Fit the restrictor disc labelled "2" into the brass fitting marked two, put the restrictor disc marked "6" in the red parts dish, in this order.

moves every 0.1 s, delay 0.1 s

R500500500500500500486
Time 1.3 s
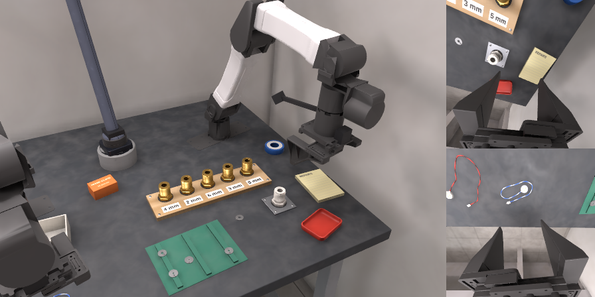C533 R427623345498600504580499560075 L545625433499600501580501560075

R505502501500498500500
R512504504500495499487
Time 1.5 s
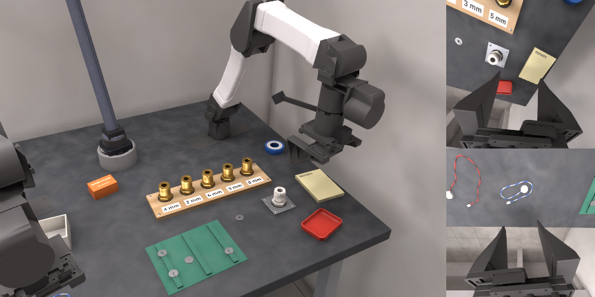C533 R427623345498600504580499560061 L545625433499600501580501560075

R520506507500490499500
R527507510500486499486
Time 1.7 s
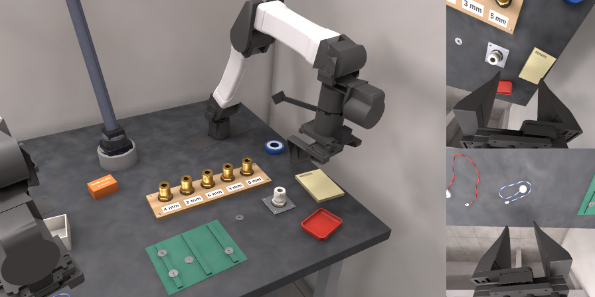C533 R429623346499600503578499563048 L545625433499600501580501560075

R533509514500483499500
R536509516500482499500
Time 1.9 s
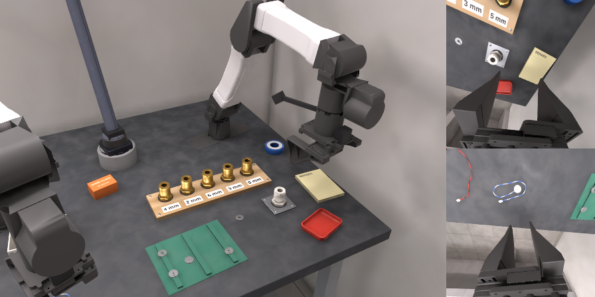C533 R433624348498600504572499570034 L545625433499600501580501560075

R538509518500481499500
R537508519501480500500
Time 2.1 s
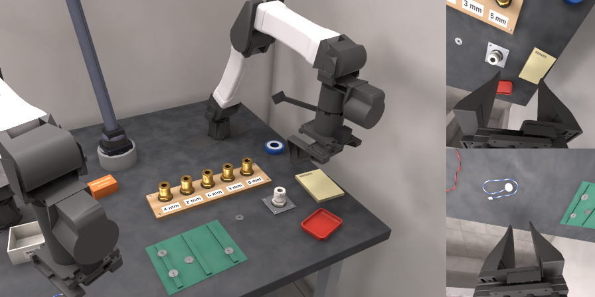C533 R439626352498600504563498577034 L545625433499600501580501560075

R537509520501479500500
R537510521501479500500
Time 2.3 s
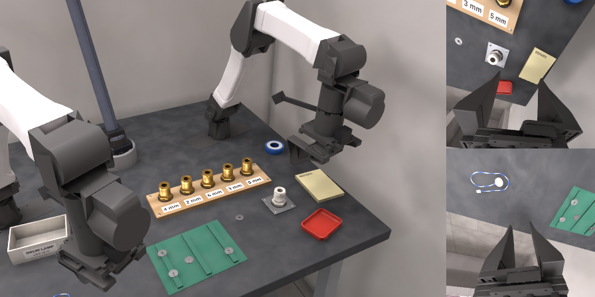C533 R446627355498600504553498585034 L545625433499600501580501560075

R535510522501479500500
R535510522501478500500
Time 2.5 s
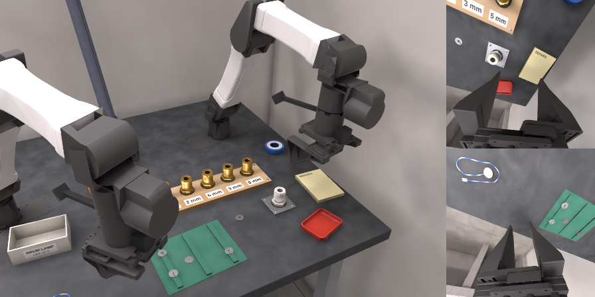C533 R452628359497600504542498591034 L545625433499600501580501560075

R534510522501478500500
R534509522501478500500
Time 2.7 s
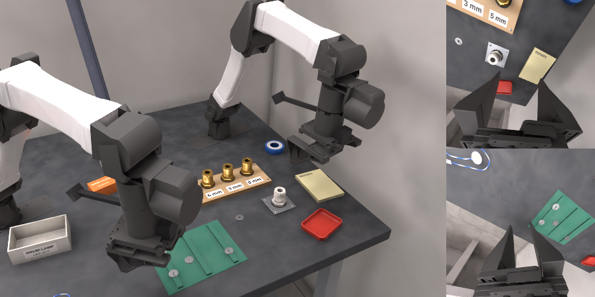C533 R458630363497600504529497596034 L545625433499600501580501560075

R534509521500478499500
R534509521500478498500
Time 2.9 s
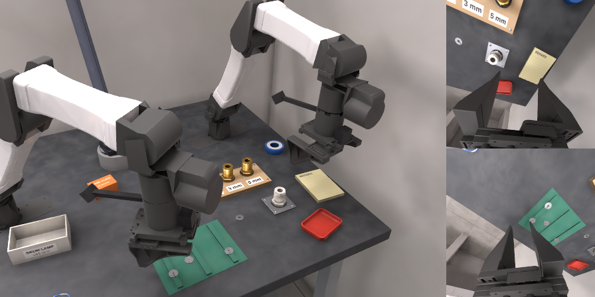C533 R465631367498600503515497599034 L545625433499600501580501560075

R535511521499478497500
R537511520498478496500
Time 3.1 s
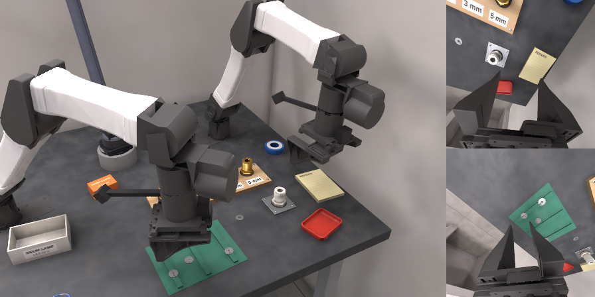C533 R471632370499600502502498600034 L545625433499600501580501560075

R536513519497478496500
R534515517497479496500
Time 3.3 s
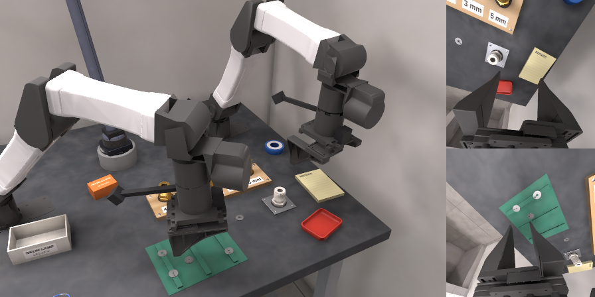C533 R477634374502600501488499599034 L545625433499600501580501560075

R526518514498480499500
R518521511499481502500
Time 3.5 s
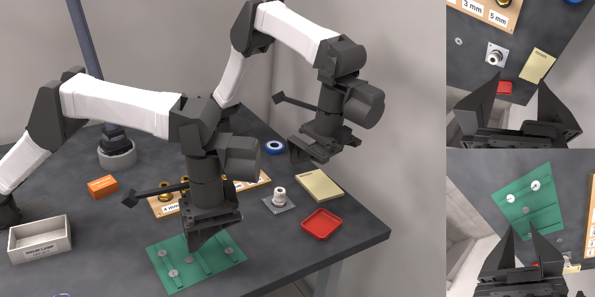C533 R483636377504600500475500597034 L545625433499600501580501560075

R510524508500482504500
R503526505501482505500
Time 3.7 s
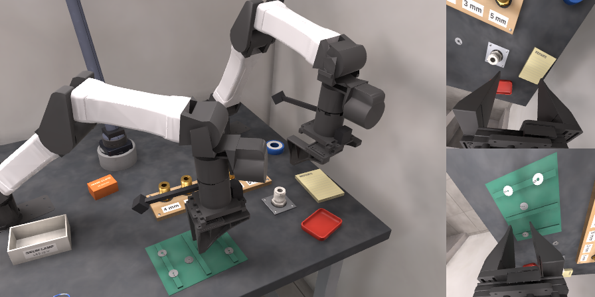C533 R485640379502600501464500593034 L545625433499600501580501560075

R503522502500486504500
R504516501500491503500
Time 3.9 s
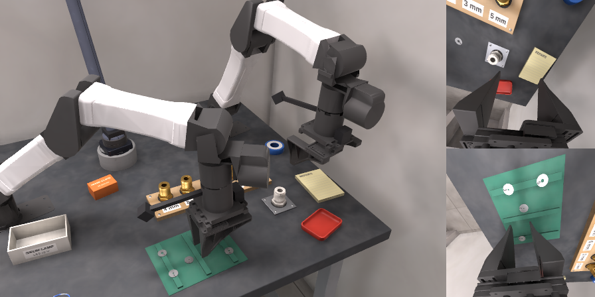C533 R486643380500600501454499589034 L545625433499600501580501560075

R505512501500495501500
hold
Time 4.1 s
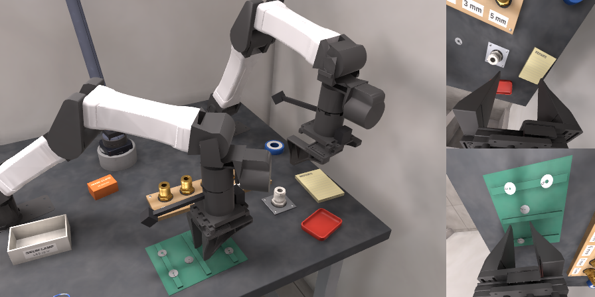C533 R487645380499600501451498587034 L545625433499600501580501560075

hold
hold
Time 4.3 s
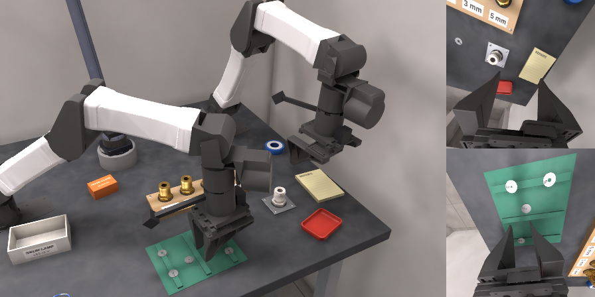C533 R487645379500600501450499587034 L545625433499600501580501560075

hold
R494502500500501500500
R487499498501503499500
R483499500501503500500
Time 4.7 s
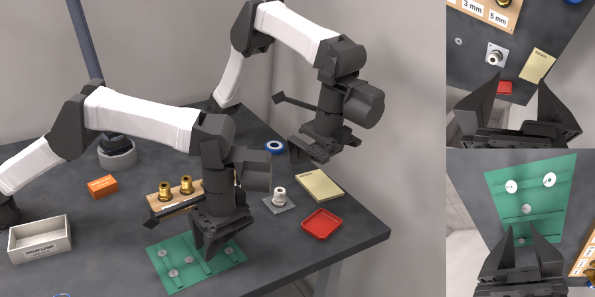C533 R487645379500600501451499587034 L545625433499600501580501560075

R485498499501503500500
R490497498
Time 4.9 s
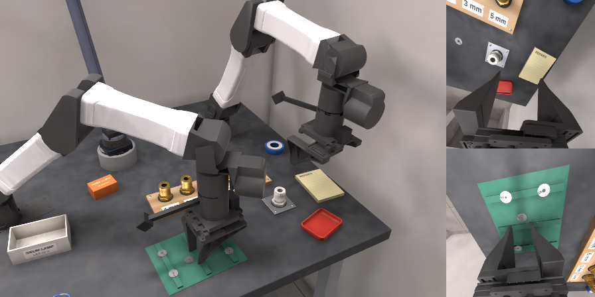C533 R483647380498600502452497588034 L545625433499600501580501561075

R492499498501503499500
R496503498501503499500
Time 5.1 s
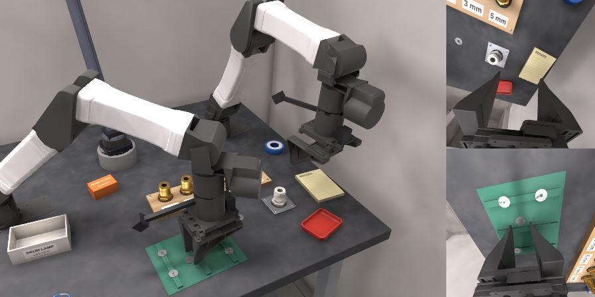C533 R481648380498600502452497588034 L545625433499600501580501560075

R497507499501502500500
R497508500501501501500
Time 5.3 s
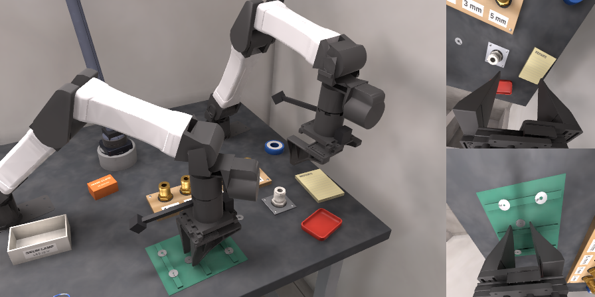C533 R480649379498600503454497588034 L545625433499600501580501560075

R496512501502501502500
R494517502502501504500
R493521504503501504488
hold
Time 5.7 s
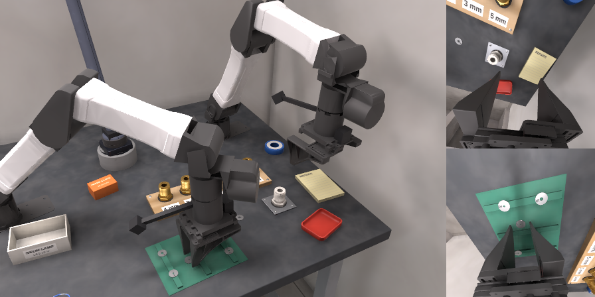C533 R480649379498600503453496588034 L545625433499600501580501560075

R493522502
R494522502502501505500
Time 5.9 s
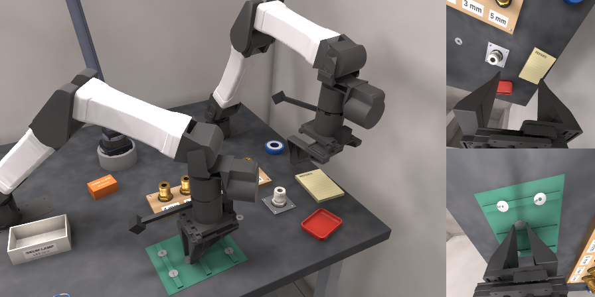C533 R480649380498600504454496588022 L545625433499600501580501560075

hold
hold
R494522501502501505491
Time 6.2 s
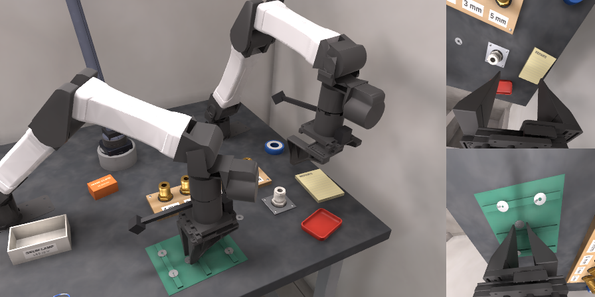C533 R480649380498600504454496588022 L545625433499600501580501560075

hold
hold
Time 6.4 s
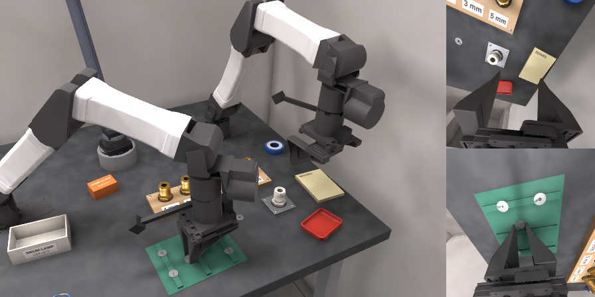C533 R480649380498600504454496589016 L545625433499600501580501560075

hold
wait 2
R494522502502501505510
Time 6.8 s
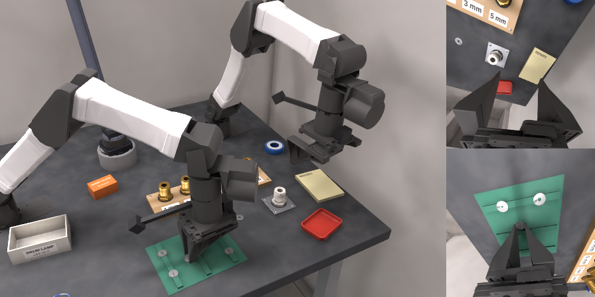C533 R480649380498600504454496589016 L545625433499600501580501560075

R494522502502501505504
hold
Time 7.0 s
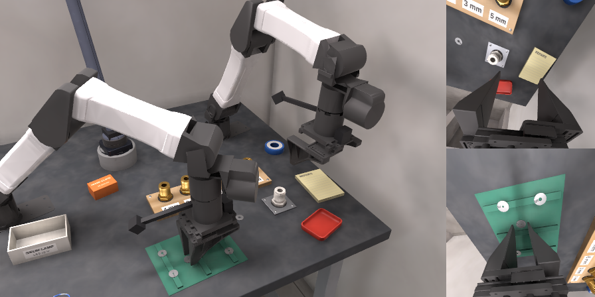C533 R480649380498600503454496589026 L545625433499600501580501560075

R494522501
hold
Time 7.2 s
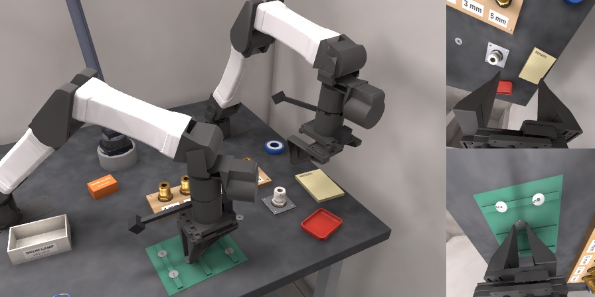C533 R480649380498600504454496589020 L545625433499600501580501560075

hold
R495520505501500504500
R494519507499500503493
R494518506499500503500
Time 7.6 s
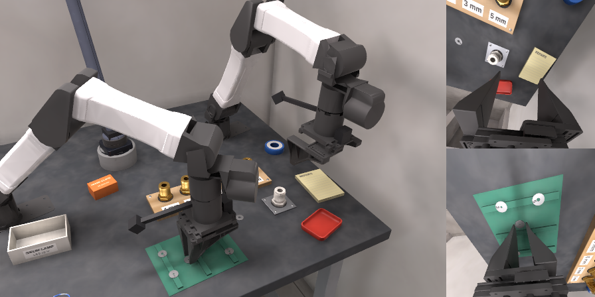C533 R480649380498600503453496588020 L545625433499600501580501560075

hold
hold
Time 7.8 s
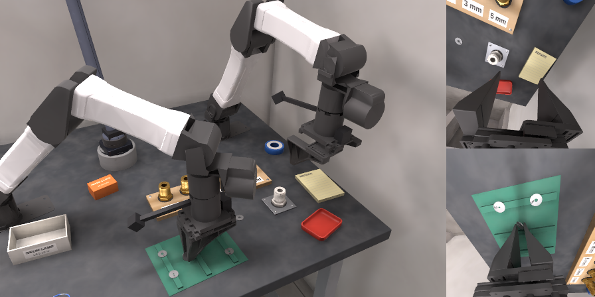C533 R480649381498600501453498588013 L545625433498600501580501560075

hold
hold
hold
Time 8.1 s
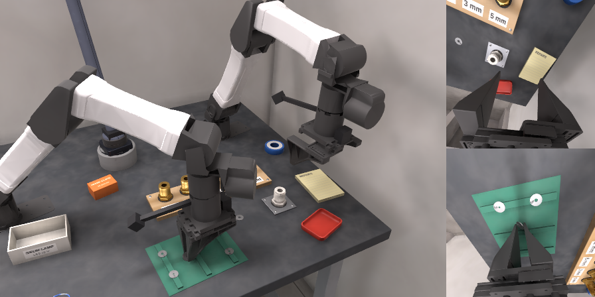C533 R480649381498600501453498588013 L545625433499600501580501560075

hold
R495518503501500503518
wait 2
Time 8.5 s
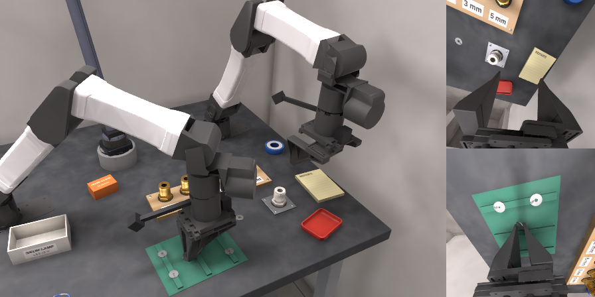C533 R480649381499600501453499588020 L545625433499600501580501560075

hold
R493513506504501504500
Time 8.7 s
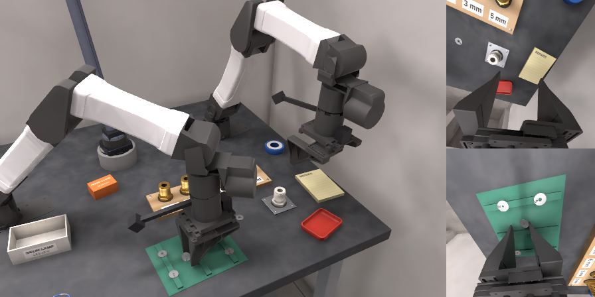C533 R480649380500600499453501588031 L545625433499600501580501560075

R494503502504502504500
R494497502504502503500
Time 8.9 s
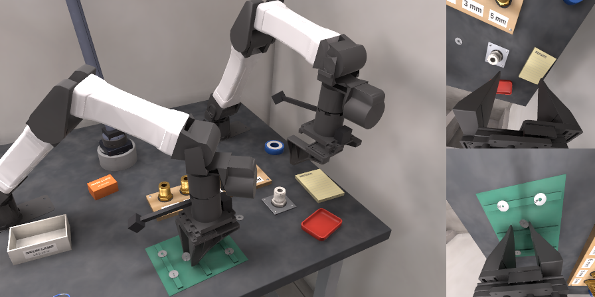C533 R480649380500600499453501588031 L545625433499600501580501560075

R496495500503501501500
R497501498
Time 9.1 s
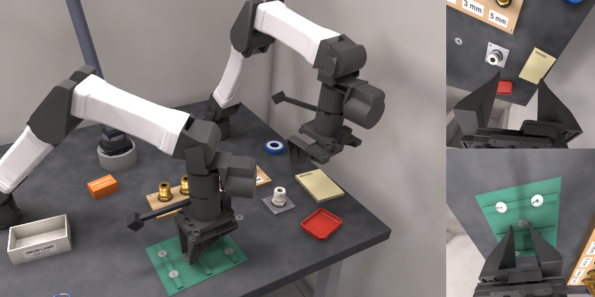C533 R479648380497600501454498589031 L545625433499600501580501560075

R497509498501501501500
R496515500502501502500
